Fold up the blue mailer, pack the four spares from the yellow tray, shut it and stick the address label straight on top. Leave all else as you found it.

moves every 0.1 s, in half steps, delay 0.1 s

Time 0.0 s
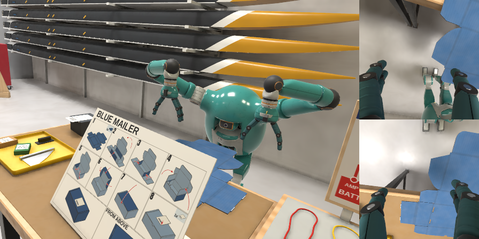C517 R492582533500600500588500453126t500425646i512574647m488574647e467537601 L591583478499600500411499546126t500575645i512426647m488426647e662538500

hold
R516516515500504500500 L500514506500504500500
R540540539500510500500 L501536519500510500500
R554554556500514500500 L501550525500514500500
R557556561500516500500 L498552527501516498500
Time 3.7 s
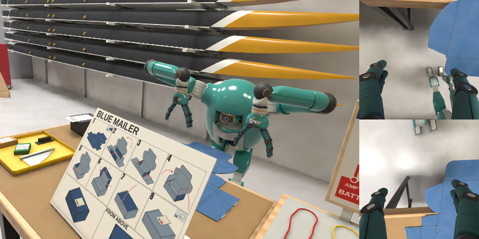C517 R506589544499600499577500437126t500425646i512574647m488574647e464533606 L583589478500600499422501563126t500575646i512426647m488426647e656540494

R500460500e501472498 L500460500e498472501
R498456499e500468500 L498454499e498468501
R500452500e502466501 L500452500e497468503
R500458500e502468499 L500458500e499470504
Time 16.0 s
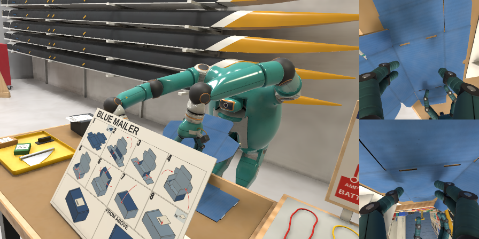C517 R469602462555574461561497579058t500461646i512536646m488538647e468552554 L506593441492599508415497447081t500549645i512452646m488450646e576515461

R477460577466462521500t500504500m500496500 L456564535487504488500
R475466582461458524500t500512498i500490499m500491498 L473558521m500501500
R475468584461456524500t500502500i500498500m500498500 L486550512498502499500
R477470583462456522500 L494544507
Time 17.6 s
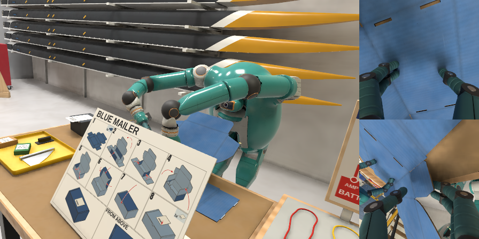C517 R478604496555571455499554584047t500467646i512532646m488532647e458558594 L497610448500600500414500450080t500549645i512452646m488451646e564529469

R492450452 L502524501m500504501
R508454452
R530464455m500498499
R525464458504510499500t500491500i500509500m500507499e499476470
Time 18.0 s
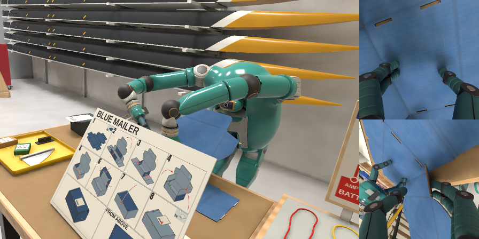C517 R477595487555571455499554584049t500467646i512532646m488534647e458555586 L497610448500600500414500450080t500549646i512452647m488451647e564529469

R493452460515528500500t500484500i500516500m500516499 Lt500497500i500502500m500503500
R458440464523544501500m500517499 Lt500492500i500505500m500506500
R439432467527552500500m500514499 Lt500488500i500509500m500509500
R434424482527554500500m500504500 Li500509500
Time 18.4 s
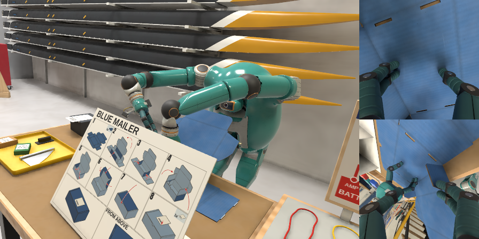C517 R474582478544576452520543588078t500453646i512546647m488549646e457544578 L497610448500600500414500450080t500548646i512451647m488451646e564529469

R439414509526550497500m500498500 Lt500491500i500508500m500508500
R443408531525548495500m500495501 Lt500496500i500506500m500506500
R444406541523546494500 Lt500498500i500503500m500504500
R458428535518534495500m500498500 Lt500499500i500502500
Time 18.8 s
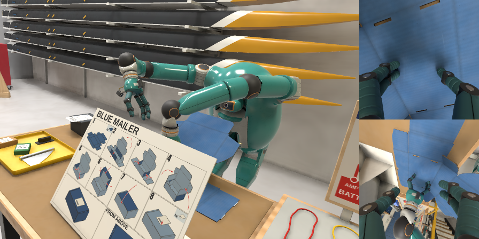C517 R461563482528584454553526580080t500451646i512548646m488549647e457530580 L497610448500600500414500450076t500546646i512453646m488452646e565529469

R480466517509516498500 Lt500500501m500503501
Lt500501500i500501501m500502501
hold
R497502495 Li500500501
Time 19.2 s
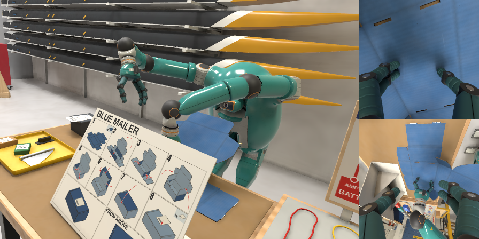C517 R457556486524586456563521575079t500451646i512548646m488548646e457527581 L497610448500600500414500450076t500546646i512453646m488452646e565529469

Lt500502500
R499502498 Lm500501500
hold
hold
R497504497 Lm500501501
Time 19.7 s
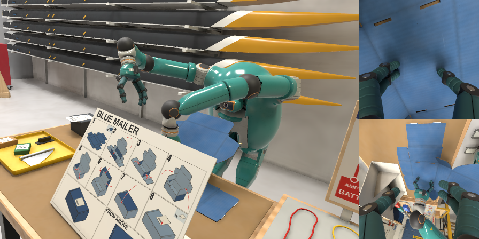C517 R457556486524586456562521575080t500451646i512548646m488548646e457527581 L497610448500600500414500450076t500546645i512453646m488452646e565529469

hold
hold
hold
L505496506497500503500
L506470508495500509500e524436484
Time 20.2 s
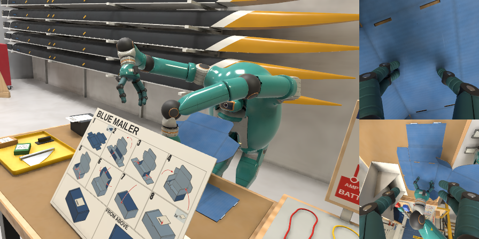C517 R457556486524586456562521575080t500451646i512548646m488548646e457527581 L497610448500600500414500450076t500546645i512453646m488452646e564529469

L507448511494502513500t500502500i500499500m500499500
R502500501 L512440514494502513500
L521448521492504512500
L525452526492506514500
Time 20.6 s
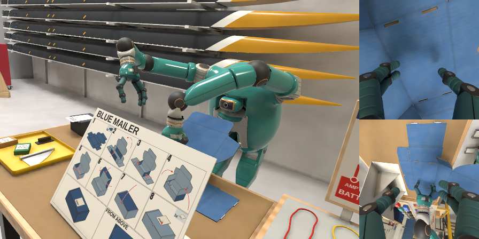C517 R457556485524586456562521575080t500451646i512548646m488548646e457527581 L499601451493600496414492450079t500548645i512453647m488452647e570514466

L532458533493508515500
L538462532493510517500
L538476528489510524500e555434498
R501502498 L532490524484512531500e551450497
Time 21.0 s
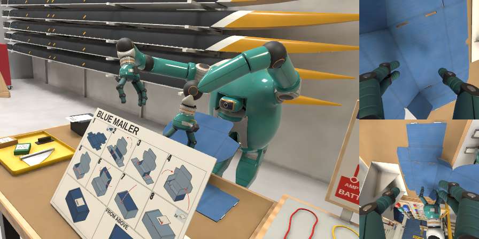C517 R457556485524586456562521575080t500451646i512548646m488548646e457527581 L505591457480598490413478456079t500549645i512452647m488452647e581497465

R501504490 L522502517487510529500e535466500
R501506482 L514508510491508524500e518480503
R503508478 L508512507491506522500e510488501
R503510476501500502500 L511514505492506520500e517506484
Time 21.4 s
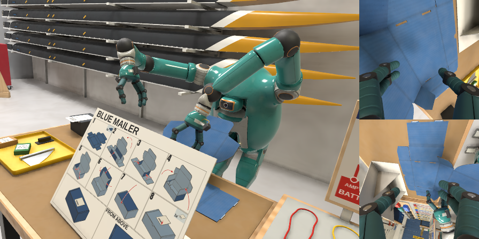C517 R457557483524586456562521575080t500451646i512548646m488548646e457527579 L510590460459590483417456466079t500549645i512452647m488452647e589488465

R501508475 L512516508493508523500e539536453
R502510471 L512518508492510527500e563574423
R505508470499502502500 L510516507488510532500e576600414
R505508470 L509512505488510532500e571602430
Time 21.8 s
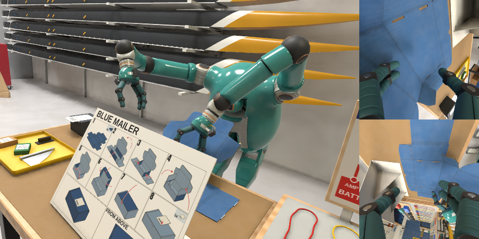C517 R458559477523587456562521575080t500451646i512548646m488548646e459528572 L512594462441579481426438475079t500549645i512452647m488452647e601501451

R503508478 L507510504492508525500e556582452
R501506484499500502500e505502491 L506508502494508519500e542560471
R500506487 L505510504495508515500e535550479
R502504488e506500487 L505508506498506514500e534558479
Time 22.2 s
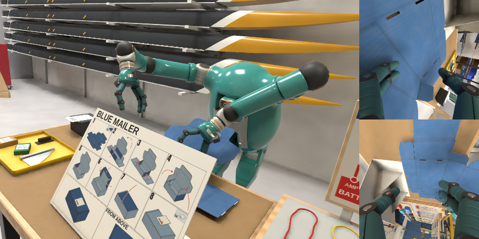C517 R458560472522587456562523575080t500451646i512548646m488548646e460528568 L514596463427566481436425483079t500549645i512452647m488452646e611516443

R502502488 L504508507498506514500e551584478
R502514488502500501500 L507516506497506511500e561616479
R502496486 L503504505495508515500e570626490
R503506484 L507512504496506513500e572640503
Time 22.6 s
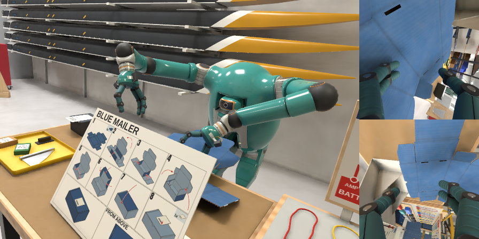C517 R458561469521587456562523575080t500451646i512548646m488548646e461528565 L514597464421558483443419487079t500549645i512452647m488452646e622537439

R503510470501502502500 L505518504496506513500e567648520
R505514456501502504500 L506524500497504511500e561642533
R507518450 L506528495498502508500e541604531
R504512453499500504500 L501526496e520560523
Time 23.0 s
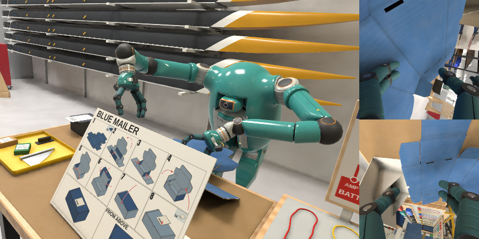C517 R459563462519588456562523575080t500451646i512548646m488548646e465529557 L516601464415551485450414491079t500549645i512453647m488453646e634564444

R502508471
L498516499i500497500
L496516499i500495500m500495500
Li500494500m500494500
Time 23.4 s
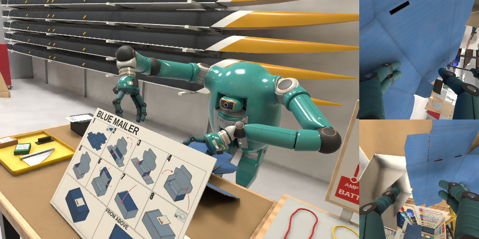C517 R460564457518588456562524575080t500451646i512548646m488548646e467529553 L516601464415551485450414492075t500549645i512456647m488456647e635566445

Li500493500m500493500
Li500492499m500492500
Lm500491500
R497500497 Li500491499m500491500
Li500491499m500490499
Li500490499
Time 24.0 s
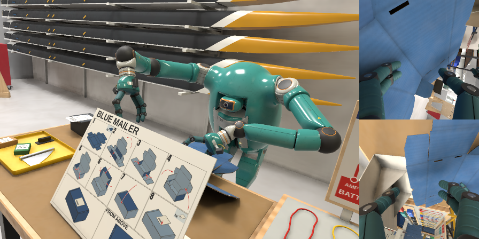C517 R459564457518588456562525575080t500451646i512548646m488548646e467529553 L516601464415551485450414492076t500549645i512455647m488456647e635566445

Lm500489499
Li500489499
R499526483 Lm500489499
R499566460500502500500 Lm500488499
R506588445 Li500489499
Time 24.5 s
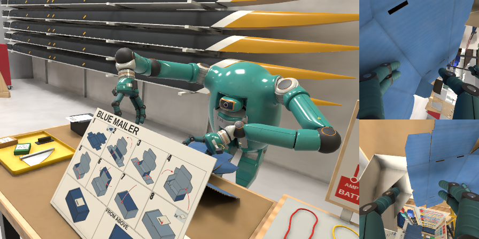C517 R459568455518588456562525575080t500451646i512548646m488548646e468529552 L516601464415551485450414492078t500549645i512454646m488454646e635566445

R512580445 Li500488499m500488499
R514568460500500500500 Lm500487499
R510564482
R510538503502500499500 Li500488499
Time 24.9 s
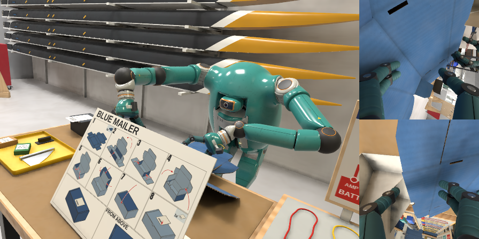C517 R462586445518588456562524574080t500451646i512548646m488548646e476539541 L516601464415550485450414492078t500549645i512454646m488454646e635566445

R517500520503500497500 Li500487499m500486499
R528468533503500497500
R536456546505500497500
R542450554505500497500 Lm500486499
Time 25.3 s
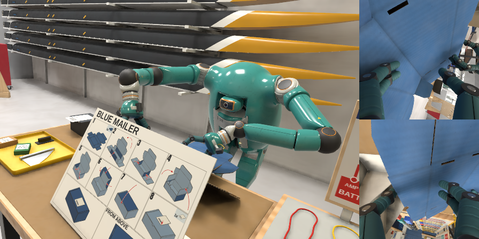C517 R467581452519589458563522575085t500445645i512548646m488548646e469537549 L516601464415550485450414492078t500549645i512453646m488453646e635566445

R547452558506500495500t500507500 Li500487499
R547450558t500508500 Lm500485499
R547452558t500509501 Li500486499
R549458561506498495500
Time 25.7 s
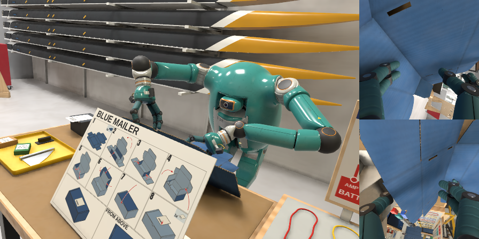C517 R476571462520589459564520574083t500447645i512548646m488548646e464533558 L516601464415550485450413492079t500549645i512453646m488453647e635566445

R549466561t500508501 L501520498502498501500
R549474561506500495500 Lm500485499
R549478561506500495500
R547484558t500501500 Li500486499m500485499
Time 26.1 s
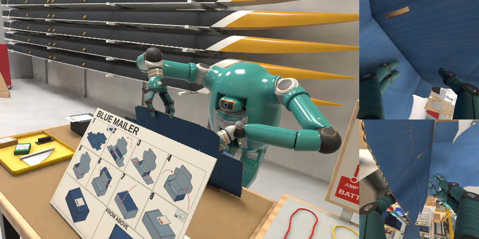C517 R489563477522590462564516575075t500455646i512548646m488548646e459528570 L516601464415550485451413492079t500549645i512452647m488453647e635566445

R547486558506498495500t500499500
R543494553509498492500 Lm500485499
R539504545512498489500t500501500 Lm500485499
R532514539514500488500
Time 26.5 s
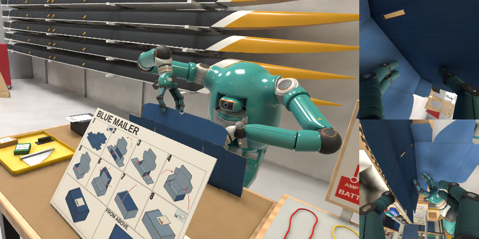C517 R498562488527590466564510576084t500446645i512548646m488548646e458527576 L516601465414548485452412494078t500547645i512452647m488452647e636567446

R528526533516500488500t500508500 L497522495t500503501
R522536525516498488500t500510500
R515544519514498489500t500511500
R509538511509498492500t500511500 Lt500504501
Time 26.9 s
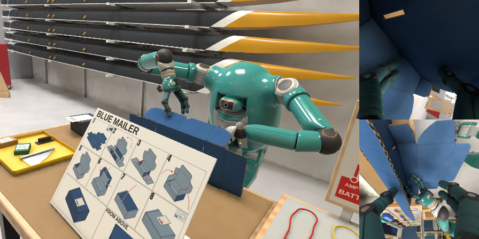C517 R503568494533591474565498576084t500447645i512548646m488548646e457529577 L516600465413548485453412494078t500547645i512452647m488452647e636567446

R505522506t500512500 Li500488499
R502512501505500497500t500511501 Lt500504500m500485498
Lt500504500
Lm500484498
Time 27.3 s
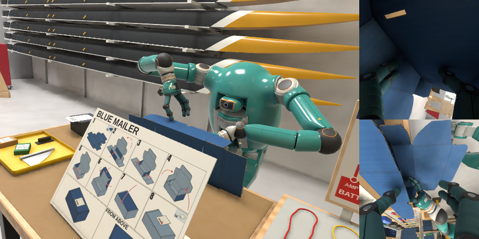C517 R504570495535590475565496576076t500454646i512548646m488548646e457530577 L516601464414549485452413492079t500548646i512452647m488452647e636567446

Rt500504500 Lt500504500
Rt500503500 Li500489499m500486498
Rt500502500 L502516499t500497500i500501500m500500499
Rt500501500 L510510501i500503500m500503500e510508503
Rt500499500 L518500503i500504500m500504500e517508505
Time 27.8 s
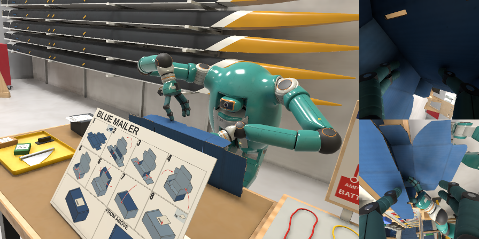C517 R504570495535590476565496576075t500455646i512548646m488548646e457530577 L516601464414549485451413492079t500549646i512453647m488453647e636567446

L521490506t500497500i500504500m500505500e522502504
Rt500497500 L529486509500508500500i500504500e536496505
Rt500497500 L543488509500514500500t500498500i500505500m500505500e557490507
R500506500t500497500 L553490510502518501500t500496500i500505500m500505500e569482508
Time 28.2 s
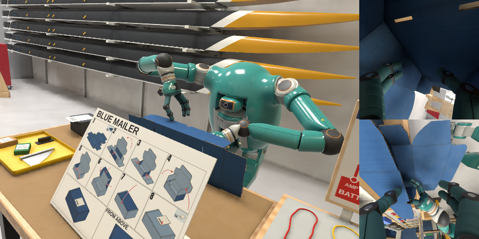C517 R504570495535590476565495576076t500455645i512548646m488548646e457530577 L521599465415550486450413493069t500545646i512458647m488459647e641567447

R501504502t500497500 L558488509502520501500i500505500m500505500e569460506
R503506503t500497500 L558490509500522500500t500496500i500505500m500505500
R503506503 L556490509500522500500t500495500i500505500m500505500
R503506505 L550486509501518496500i500505500m500505500
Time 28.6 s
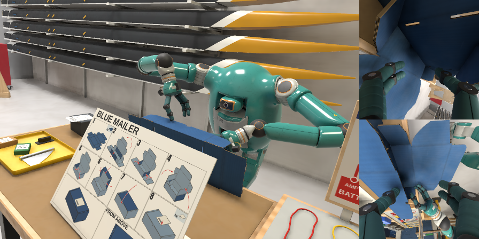C517 R505570496535590476565495576080t500450645i512548646m488548646e457530578 L535596468413550500450413501059t500541646i512464647m488465647e659555448

R503504505 L539476508502512494500t500495500i500506500m500506500
R501504502 L525464506502506488500t500495500i500506500m500506500
L513452504499500483500t500494500i500506500m500506500
Rt500501501 L506444502498496479500t500494499i500506499m500506499
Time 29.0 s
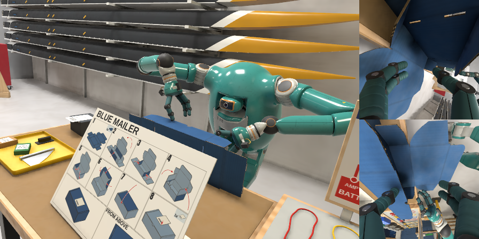C517 R505570497535590476564495576081t500450645i512548646m488548646e457530578 L543590469417555507445417504046t500535646i512470647m488471647e662541447

L501442502501494477500t500494499i500506499m500506499e476446489
L497442503500492479500t500494500i500506500m500506500e468454488
Rt500501500 L492442500501490482500t500495500i500505500
Rt500501500 L472434488505490489500t500495500i500505500m500504500
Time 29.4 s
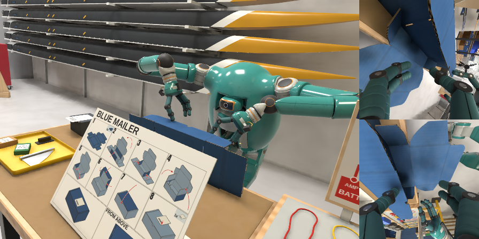C517 R505570497535590476564495576081t500450646i512548646m488548646e457530578 L543578470426568502432426501033t500527645i512477647m488478647e656531445

Rt500502500 L445426473511486499500t500495500i500505500m500505500
L420434467511486505500t500495500i500505500m500505500
L402456471508490507500t500495500i500505500m500505500
Rt500501500 L389480475505494504500t500495500i500505500m500505500e395516481
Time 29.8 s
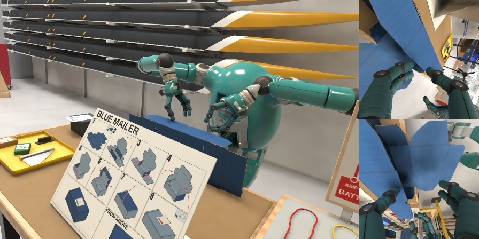C517 R505570497535591476565495576080t500451646i512548646m488548646e457530578 L533564465427569500432427491023t500522645i512482647m488482647e646530442

L383498479t500495500i500505500m500505500
L410504487t500495500i500505500m500505500
L460506494t500495500i500505500m500505500
Lt500495500i500505500m500505500
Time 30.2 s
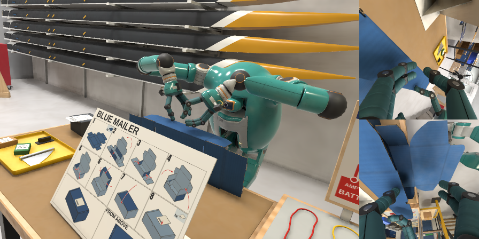C517 R505570497535590476564495576079t500452646i512548646m488548646e457530578 L510562462427568501433427487011t500516645i512488647m488488647e624533439

Lt500495500i500505500m500505500
L500502500t500495500i500505500m500505500
Rt500500499 Lt500495500i500504500
L496504499t500495500
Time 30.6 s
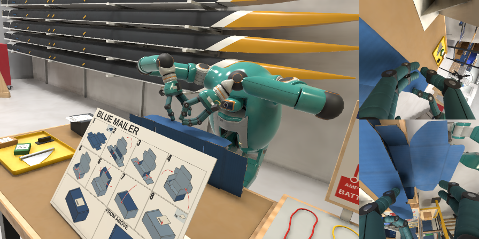C517 R505570497535590476565495576079t500452646i512548646m488548646e457530578 L509562461426567500433427488000t500511645i512493647m488494647e623534439

L482516490t500493497i500506497m500506497
L468530482t500482490i500515492m500515492
L472536483t500473482i500522487m500522487
Rt500500501 L485536489t500480489i500516492m500516492
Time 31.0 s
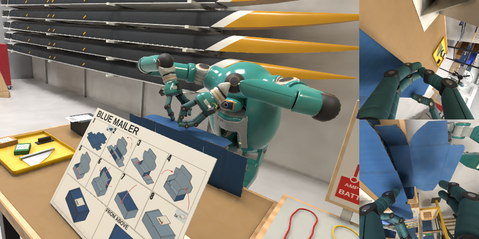C517 R505570497535590476564495576079t500451645i512548646m488548646e457530578 L506565459426567500433427488000t500505644i512498645m488498645e620536440

Rt500499501 L493532494t500488493i500510495m500510495
R496500501 L497530497t500496497i500504498m500504498
R482482511500498500500 L497536497500500500500t500502500i500499500m500498501
R466468521494496505500t500497500i500504500m500504500 L495544496t500502500i500497501m500495502
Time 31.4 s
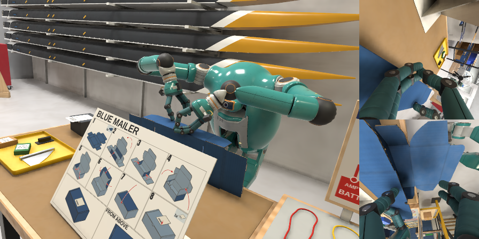C517 R505570497535591476564495576081t500449645i512548646m488548646e457530578 L503571457425567500434426488000t500504644i512500645m488502644e619539440

R457478525479488515500 L496544499
R455498524465478525500t500497500
R453510525459472533500e495488593
R453514525454472534500 Lt500498499m500491503
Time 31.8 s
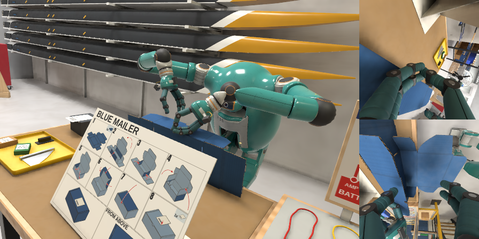C517 R498566502528590466557513581087t500447645i512551647m488551646e456528590 L503571456425566500434426489000t500510645i512503644m488505643e619540440

R453516525454472534500 Li500493502
R451516525454472536500 Lm500490503
R451516525454470536500
R450518527454470534500 Lt500498499
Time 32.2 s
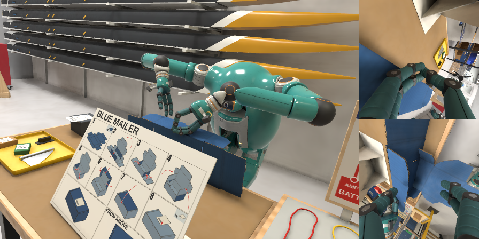C517 R487569508514580442529553580088t500447646i512552647m488552646e458525613 L503571456426567500434426489000t500510644i512503644m488505643e619540440

R451518525452470534500 Lm500489503
R454516522457474531500 Lt500499499
R469510512473486519500 Li500492503
Lt500499500m500488504
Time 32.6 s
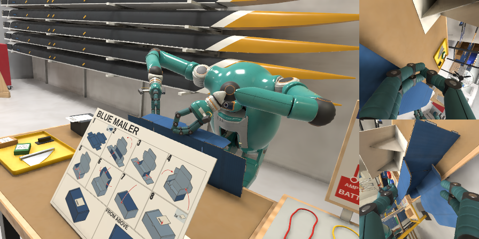C517 R478572513511560421496580560088t500447646i512552646m488552646e466517631 L503571456426567500434426489000t500510644i512504643m488505642e619540440

hold
Lt500499500
R496506493 L500540506
R489530474498498499500 L503540511i500491503m500487504
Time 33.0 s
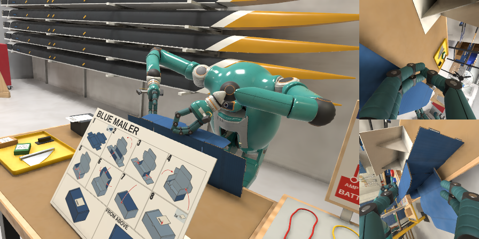C517 R476572514510557419492582557088t500446646i512552646m488552646e467516632 L503571456426567499434426489000t500511644i512504643m488505642e618540440

R486554458496498499500 L506540514
R488564463492500498500 L508540515t500499500e511514499
R496564478489502497500 L508540515t500500499e508514500
R507560485482500497500 L505540512t500501500i500491503m500486504e504518501
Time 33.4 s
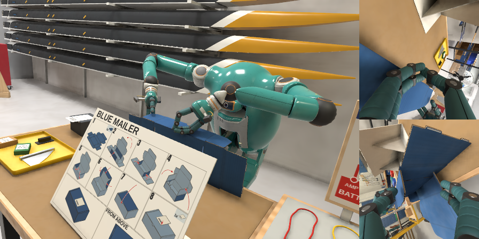C517 R474582507512555417492584554088t500446646i512552646m488552646e462527626 L504571458426567499434426489000t500511644i512504643m488505642e619539440

R516556482478500496500
R526546470474500496500t500501500
R533530460468502497500t500497500i500504500m500504500 Lm500486505
R536516457468502497500t500496500
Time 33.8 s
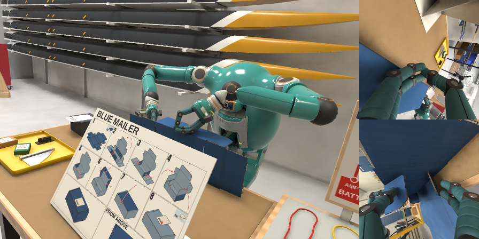C517 R479593503513540409494591540088t500446645i512552646m488552646e462548626 L505571459426567499434426489000t500512643i512504643m488506641e620539440

R537510459470502495500t500495500i500504500 Li500490503
R537502459474500496500e549616483
R539498460476500497500m500501500
R539496460480500498500
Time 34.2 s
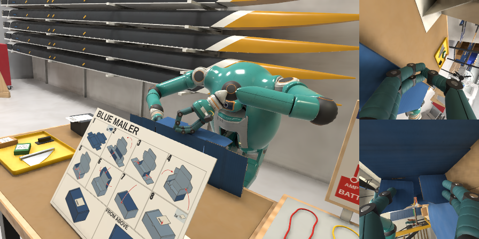C517 R486595494513519403498598519095t500443646i512556647m488557646e471577625 L505571459426567499433426489000t500512643i512504643m488506641e620539440

R539498462482500499500t500498500m500499501 L499542504
R538500465485500500500e545562470
R534500479492500500500t500505500i500495500m500495500e541550481
R519496512502500501500t500512500i500488500m500489500e523520513
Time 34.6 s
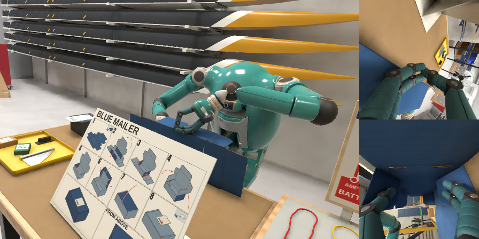C517 R496595486513505401499600505096t500442646i512556647m488555647e483595618 L505571459426567500433426489000t500512643i512504643m488506641e620539440

R506496548508500500500i500488500m500489500
R498492570512500502500t500508500i500488500m500489500
R491486579516500503500t500504500i500488500m500488500
R476472574522498503500t500504500i500489500m500489500
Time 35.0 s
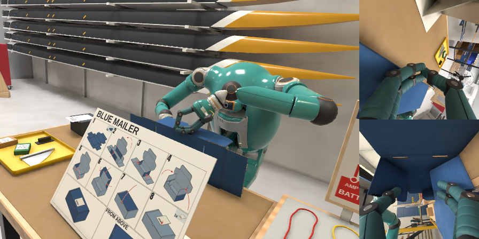C517 R498593495513510401499599510072t500454646i512544647m488544647e484592627 L505571459426567500433426489000t500512643i512504642m488506641e620539440

R460456563526498504500t500506500i500495500m500495500
R443436550532500505500t500508500i500496500m500496500e437352535
R433422534538500505500t500506499i500494499m500494499e441338516
R432416517543500509500t500519496i500483497m500483496e447328488
